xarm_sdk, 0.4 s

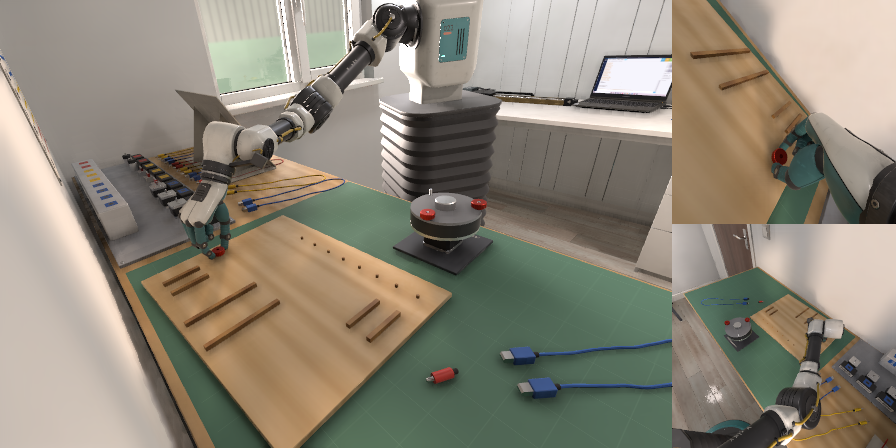R 463 -706 24, 0 0 -100, 76 -65 0, 10, tips 15 28 124, 15 64 125, 7 44 73, -10 40 64, -21 39 58. Base. Camera 1103 -545 387, -87 13 -48, 19 98 -9
arm.set_servo_cartesian([462.9, -705.5, 24.0, -179.9, 0.1, 49.6])
arm.set_gripper_position(92)
arm.move_thumb(15.1, 28.2, 124.1)
arm.move_index(15.3, 63.7, 125.4)
arm.move_middle(6.6, 43.5, 72.6)
arm.move_ring(-9.9, 40.2, 64.4)
arm.move_little(-21.4, 38.8, 58.4)
base.move(0.0, 0.0, 0.0)

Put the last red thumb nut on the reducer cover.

arm.set_servo_cartesian([463.1, -704.9, 28.7, -179.8, 0.1, 49.6])
arm.set_gripper_position(0)
arm.move_thumb(15.3, 36.5, 122.1)
arm.move_index(16.4, 54.7, 123.2)
arm.move_middle(6.6, 43.5, 68.8)
arm.move_ring(-9.9, 40.2, 60.3)
arm.move_little(-20.5, 39.4, 54.4)
